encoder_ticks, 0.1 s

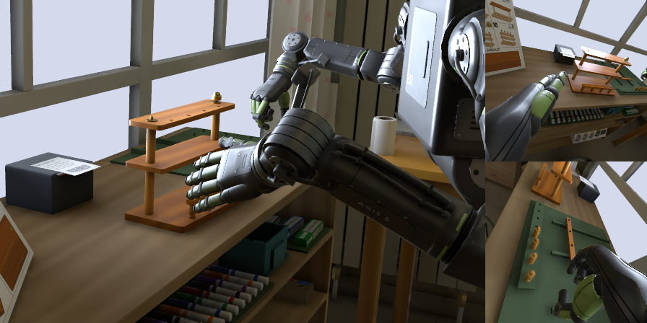R joints -14 64 35 65 98 -93 -77, 300 -602 59, -6 8 -99, 71 70 2, 16, tips 17 25 106, 17 69 108, 6 44 74, -10 40 66, -21 39 59. L joints -5 51 11 122 103 -72 21, 335 200 159, -34 -75 -57, -93 37 7, 30, tips 56 -104 74, 27 -144 97, 4 -154 102, -18 -145 98, -40 -123 85. Torso joints 383. Base. Camera 372 1247 469, 0 -97 -26, -100 -1 6
1887,2781,2441,2788,3164,985,1175,16,17,25,106,17,69,108,6,44,74,-10,40,66,-21,39,59,1992,2626,2174,3431,3215,1224,2288,30,56,-104,74,27,-144,97,4,-154,102,-18,-145,98,-40,-123,85,383,0,0,2048

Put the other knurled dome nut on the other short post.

1800,2791,2509,2691,3181,989,1049,16,17,25,107,17,69,108,6,44,74,-10,40,66,-21,39,60,1992,2626,2174,3430,3214,1224,2287,30,56,-104,75,27,-144,97,4,-154,102,-18,-145,97,-40,-124,84,384,0,0,2048
